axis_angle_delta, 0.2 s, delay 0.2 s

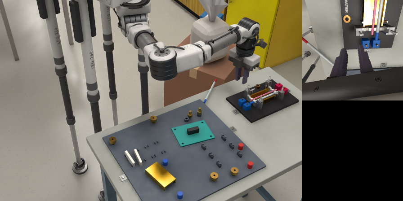R 652 192 101, 6 0 -100, 100 -5 6, 22. Base. Camera 1258 -885 1038, -54 52 -66, 70 72 0

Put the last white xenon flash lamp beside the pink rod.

position: -6.9 -5.2 -3.8; rotation: 0.00 0.14 0.99 15.0
base: 0.0 0.0 0.0
